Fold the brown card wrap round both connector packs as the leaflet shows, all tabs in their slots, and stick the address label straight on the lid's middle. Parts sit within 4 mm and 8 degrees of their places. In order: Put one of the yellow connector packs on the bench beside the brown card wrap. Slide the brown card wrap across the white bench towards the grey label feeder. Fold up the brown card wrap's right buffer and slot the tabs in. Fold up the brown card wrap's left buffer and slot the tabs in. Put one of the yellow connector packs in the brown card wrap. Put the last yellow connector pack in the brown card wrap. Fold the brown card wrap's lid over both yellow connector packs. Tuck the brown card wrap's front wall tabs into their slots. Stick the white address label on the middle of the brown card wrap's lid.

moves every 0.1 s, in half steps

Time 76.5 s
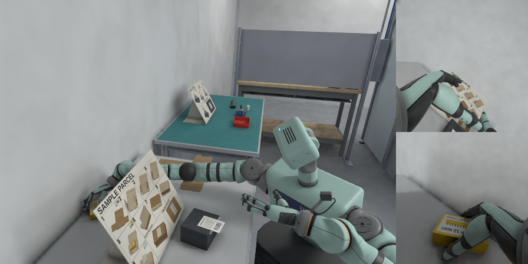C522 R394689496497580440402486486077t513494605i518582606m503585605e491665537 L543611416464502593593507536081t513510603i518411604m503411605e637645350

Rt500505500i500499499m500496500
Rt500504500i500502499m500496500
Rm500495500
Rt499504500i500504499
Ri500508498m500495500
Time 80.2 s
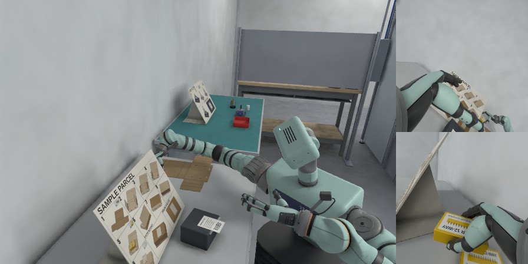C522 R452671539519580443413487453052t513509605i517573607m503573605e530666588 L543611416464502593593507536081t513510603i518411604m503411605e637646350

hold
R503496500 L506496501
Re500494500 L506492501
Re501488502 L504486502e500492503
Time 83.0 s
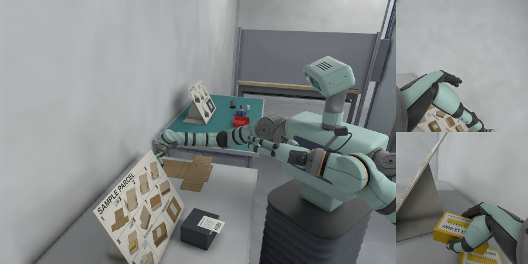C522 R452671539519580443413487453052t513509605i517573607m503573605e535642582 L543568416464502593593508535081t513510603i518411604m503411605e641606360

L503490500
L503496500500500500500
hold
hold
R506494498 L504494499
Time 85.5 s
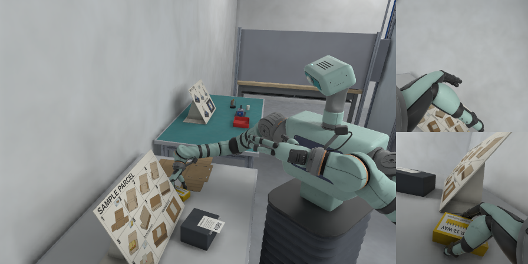C522 R480689529531583454430487429067t513500605i517580607m503580606e551652584 L543567416464502593593507535081t513510603i518411604m503411605e640605360

Rt500495500i501512497
Ri500506498
Ri500501500
Ri500499501
Rt500501500i500498501
Ri500497501
Ri500497501
Ri500496501
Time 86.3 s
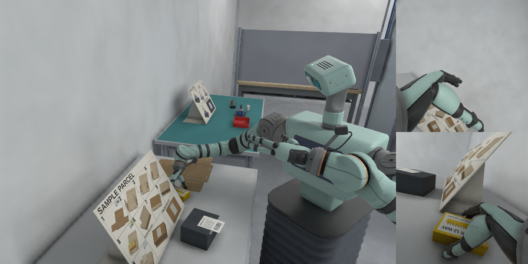C522 R480689529531583454430487429076t513496604i518586605m503582605e551652584 L543567416464502593593508535081t513510603i518411604m503411605e640605360

R501496502i500496500
hold
hold
hold
hold
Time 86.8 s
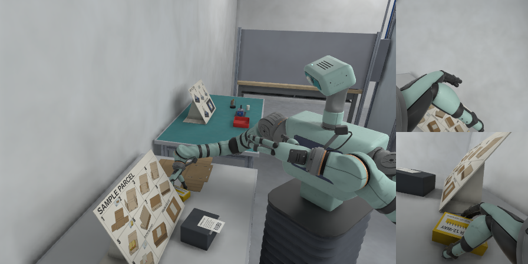C522 R480689529531583454430487429074t513496604i518582605m503582605e551652584 L543567416464502593593508535081t513510603i518411604m503411605e640605360

R502482499
R503464500500498500500
R511440501
R524420502500498500500
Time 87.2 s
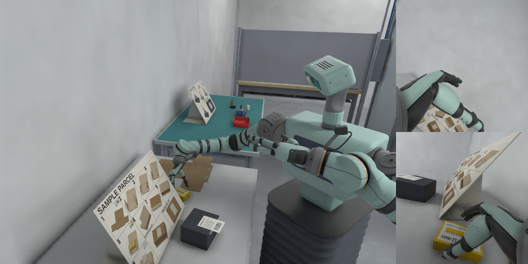C522 R481680529532583454431487429074t513496604i518582605m503582605e551649587 L543567416464502593593507535081t513510603i518411604m503411605e640605360

R544418502500494500500
R560426502498492501500e534470534
R570430502498492501500e540472532
R571436504499492498500e540470532
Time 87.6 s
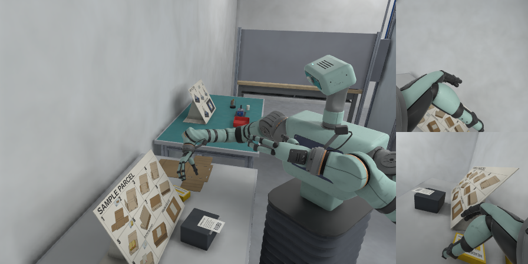C522 R494664530533584456435487425074t513496604i518582605m503583605e558641596 L543567416464502593593508535081t513510603i518411604m503411605e640605360

R560450502499492498500
R541462501499494498500
R521478501499496498500
R508492501
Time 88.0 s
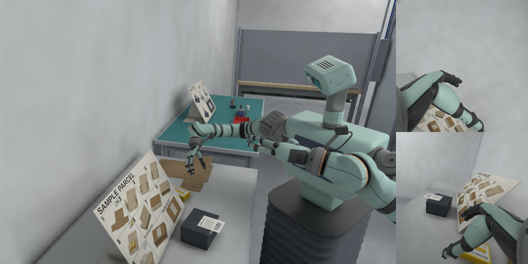C522 R501658530535583457437487423074t513496604i518582605m503583605e563637600 L543567416464502593593508535081t513510603i518411604m503411605e640606360

hold
hold
B500500499
B498497492
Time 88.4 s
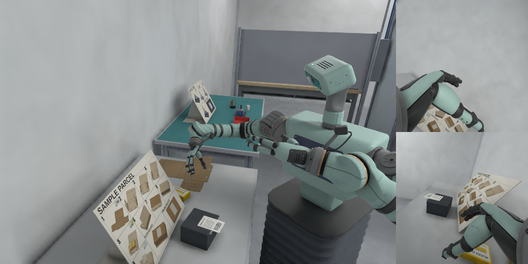C522 R502658531535583457437487423074t513496604i518582605m503583605e564637600 L543567416465502594593508535081t513510603i518411604m503411605e640605360

B493493478
B489490463
B485486449
B482483439
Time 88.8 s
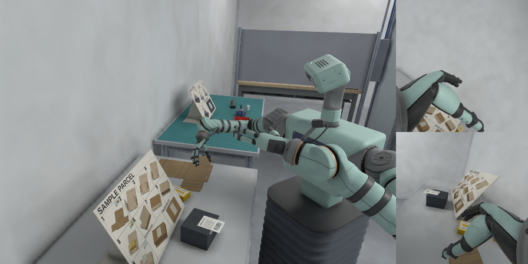C522 R508658549531583454429487430074t513496604i518582605m503583605e577637612 L537567430475501597596508525081t513510603i518411604m503411605e628605365

B480481433
B479481431
B479481432
B481483437
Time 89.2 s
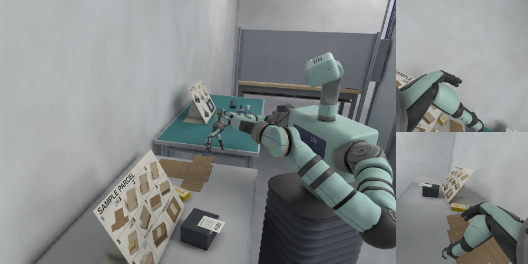C522 R527658588519583447415487448074t513496604i518582605m503583605e605637631 L528567466498502600600507502081t513510603i518411604m503411605e604605379

B484485447
B488488459
B492492473
B496497488
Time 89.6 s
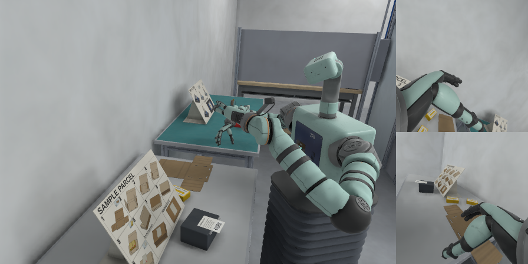C522 R540658605513583446410487458074t513496604i518582605m503583605e625637639 L528567484508502600599508491081t513510603i518411604m503411605e591606390

B499496490
B500491478
B499485463
B498479450
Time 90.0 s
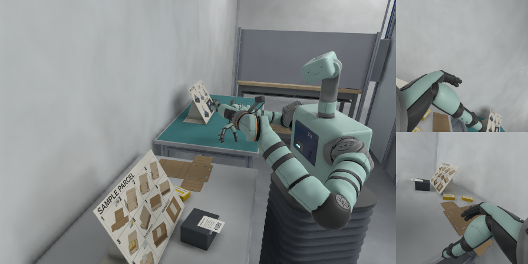C522 R547657615509583446407487466074t513496604i518582605m503583605e633637643 L524568495517501599598507483081t513510603i518411604m503411605e582606397

B497474440
B496471433
B496471431
B497472433
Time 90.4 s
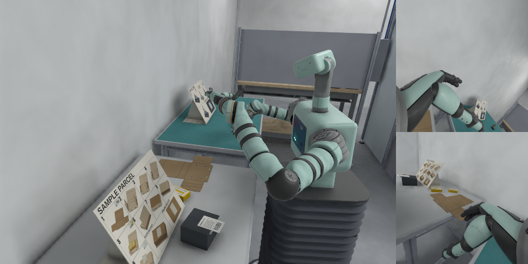C522 R569658645497583444402487485074t513496604i518582605m503583605e658637653 L523567532536502593593507463081t513510603i518411604m503411605e560605421

B497475439
B497479449
B498484461
B499490476
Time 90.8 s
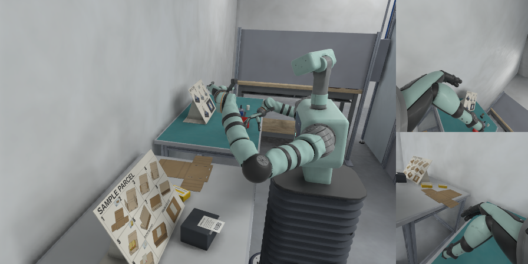C522 R587658661489583445401487499074t513496604i518582605m503583605e679637656 L526567556549502587587508451081t513510603i518411604m503411605e546606443

hold
hold
hold
hold
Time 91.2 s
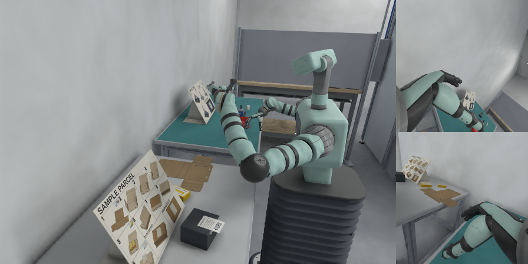C522 R588658660489583446401487500074t513496604i518582605m503583605e681637657 L525567555550501587586508450081t513510603i518411604m503411605e544606446

hold
hold
hold
hold
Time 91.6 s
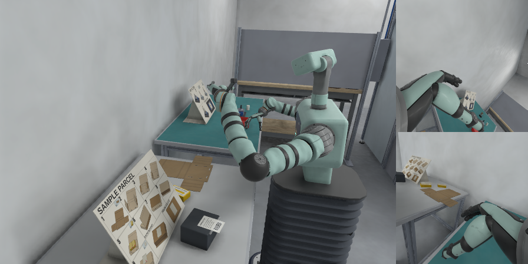C522 R588658661489583445401487500074t513496604i518582605m503583605e681637657 L526567556550502587586508450081t513510603i518411604m503411605e544605446

hold
L500500497
L496520505494498505500
L486562521484496515500e492532519
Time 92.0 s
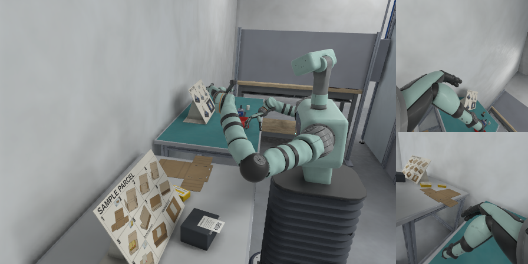C522 R588658661489583445401487500074t513496604i518582605m503583605e681637657 L525571557549506587587508451081t513510603i518411604m503411605e544606446

L472614539469496529500e484566542
L460670553454494538500e485590559
L457716558441492545500e496608571
L464744555430492553500e510622583
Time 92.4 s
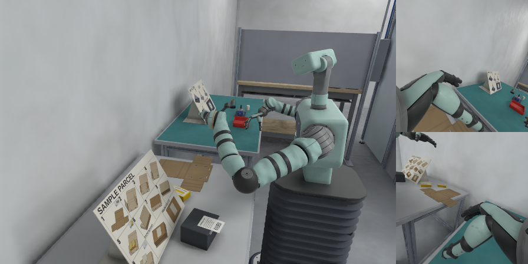C522 R588658661489583445401487500074t513496604i518582605m503583605e681637657 L515614569537551578585516450081t513510603i518411604m503410605e542625458

L477752545423492557500e530630593
L494744532417494556500e551628600
L512714519416496552500e567614600
L525674506420496544500e576598596
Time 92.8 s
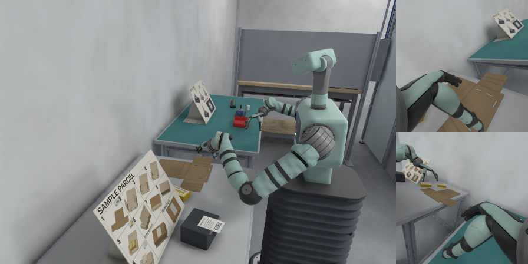C522 R588658661489583445401487500074t513496604i518582605m503583605e681637657 L514666574506594532580515442081t513510603i518411604m503410605e552652479

L530628497428496537500e577576587
L532582493442496529500e567554572
L528548491457498520500e550534552
L517522492476498511500e529518531
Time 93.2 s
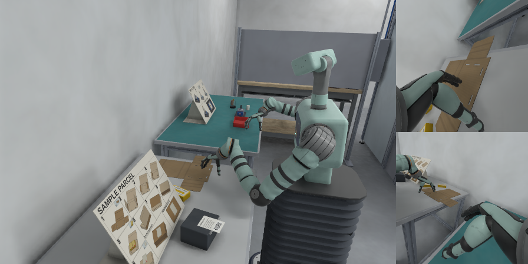C522 R588658661489583445401487500074t513496604i518582605m503583605e681637657 L519683572489599496579507439081t513510603i518411604m503410605e566665494

L506506495e511504514
hold
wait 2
L502496499
L502496499500500500500
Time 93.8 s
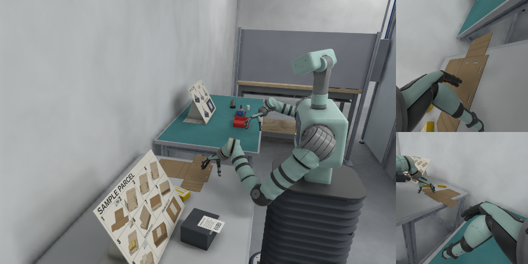C522 R588658661489583445401487500074t513496604i518582605m503583605e681637657 L519684572487599492580506440081t513510603i518411604m503410605e568666495

L503494498
hold
hold
hold
Lt504498501i500498499
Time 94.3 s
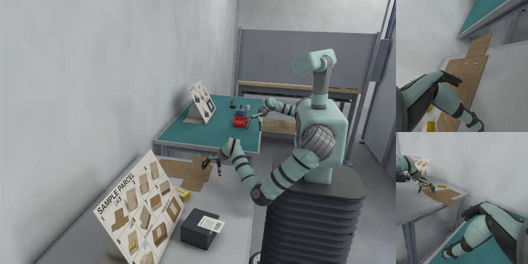C522 R588658661489583445401487500074t513496604i518582605m503583605e681637657 L520683572488599492580505440081t513510603i518411604m503410605e568666495

Lt528480501i501489495m500493499
Lt548454491i503481490m500483496
Lt546431474i504472480m500468486
Lt516423461m500469483
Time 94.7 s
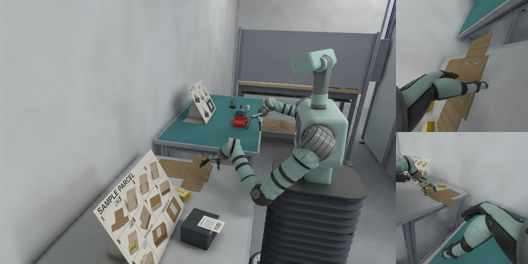C522 R588658661489583445401487500074t513496604i518582605m503583605e681637657 L520683572488599492580505440059t566460590i521390592m503387598e568666495

Lt489440466m500483489
Lm500492493
Li501496495m500496495
Lt492495498
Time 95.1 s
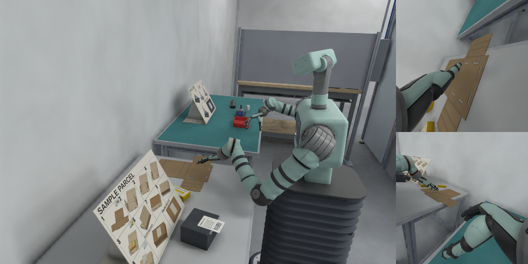C522 R588658661489583445401487500074t513496604i518582605m503583605e681637657 L520683572488599492580505440023t550414563i522384587m503373587e568666495

R497498492501498502500t500506500i500494500m500495500 L502506496
R491500484502492503500t500512500i500488500m500489500 L502522496t498499500e492496486
R482502476503486508500t500512500i500488500m500489500 L502538496e492498483
R473504468504482509500t499512500i500488500m500488500 L501548494500500500500i500497496m500500501
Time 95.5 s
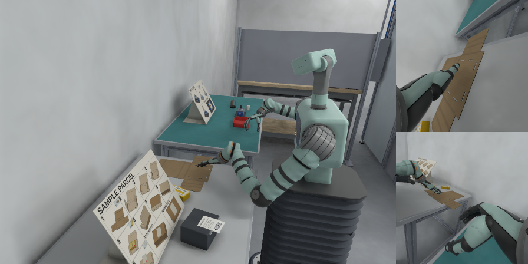C522 R585659657490584446402483492053t513507605i518571605m503572606e679638657 L520690571487599492580505440023t547413563i522383586m503372585e567666493

R469504463506480511500t499512500i500488500m500488500 L502544496t501500500
R468504462504480512500t500511500i500488500m500488500 L502530499500502500500m501500500
R470504460504480512500t500510500i500490500m500488500 L500522497
R471504462504480512500t500508500i500495500m500494500 L503520498500500500500
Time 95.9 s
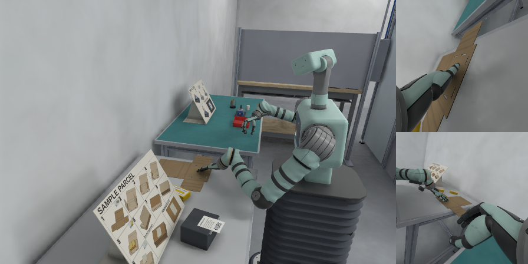C522 R579660650491585447405477478029t513518605i518559605m503560606e672643658 L520696571487599492579505439024t548413563i521382584m504372586e568666491

R469506463504480512500t500503500i500497500m500496500 L506516495t499500500m500500501
R468506462506480511500i500499500 L511512491i502499498m500500501
R466506463507480512500t500504499i500496499m500497499 L523508485i503499499
R468506464507480512500t500502500i500499500m500499500 L542506476498502497500i503500500m501504504
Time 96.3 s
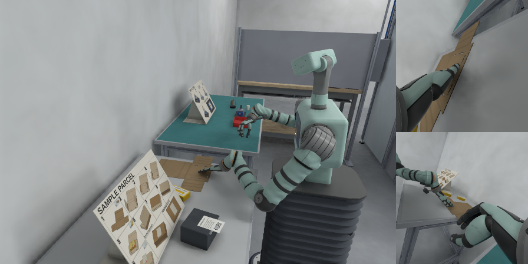C522 R572663642492586449412470463022t513522605i518556605m503556606e664647659 L522698570486599493579507439028t547413563i521377579m503368582e570668489

R471504462504478512500 L554504469i503501501m501504505
R471502459504478512500e455524497 L559502465i503501501m501505506e531516469
R470504460506480511500i500501500 L555502460i503502501
R468504462506480511500 L549504455496502495500i502503502m500506507
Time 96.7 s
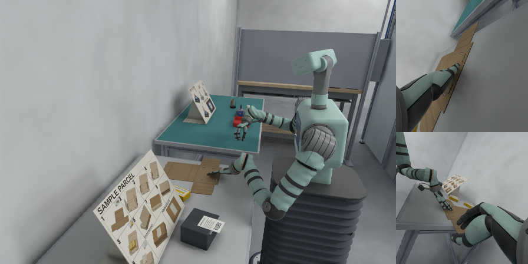C522 R564665633493587452424464446020t513523605i518555605m503555606e654652659 L535698562486599494579507439028t547413563i523377579m504368582e577672481

R468504464504480512500 L544504452i502503502
R469506463505480514500 L539504445i502503501m500506507
R470506460507480512500 L532504440i501503501m500507508
R468504462506480511500 L528504438i501502501m499508508
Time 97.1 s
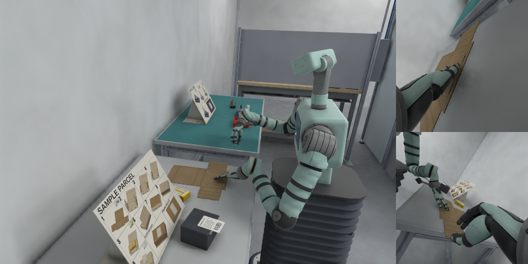C522 R557667625492588454437460433020t513523605i518556605m503555606e644655657 L543698551486599494578507438027t547413563i524378578m505369582e585674471

R468504462506480511500 L521504446i500502500m499508509
R468504462506480511500 L514504462i500503502m498508509e508494471
R469504463504480512500 L507504480
R469506463504480512500 L503504490i500503503m498509510
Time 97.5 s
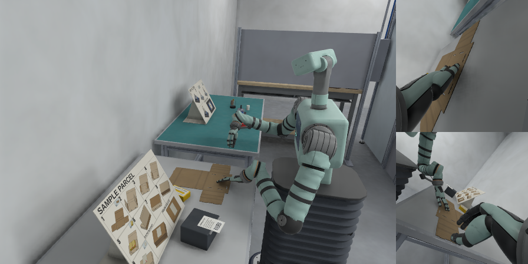C522 R550668618492589455450458424020t513523605i518556605m503555606e633657655 L545698545486599493578507438027t547413563i524379578m504368582e587672463

R471506462507480512500 L502496493i499503504m498510511
R470504460507480512500e451510479 L502480493
R470504460506480511500e449510476 L502462496i499502504m499510510
R468504462506480511500 L502446499i499500502
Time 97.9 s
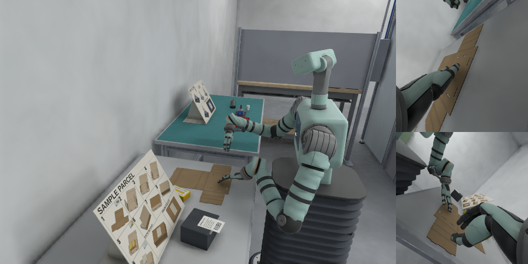C522 R543670610491590458467457416020t513523605i518556605m503555606e622659651 L545694545487599493578506438021t547413563i523382582m503377592e588673464

R473504468506482511500 L502442499m501498497
R482502476503486508500 L502448499m501493493
R491500484502492506500 L502464499498500501500i500499499
L502482499i500498499
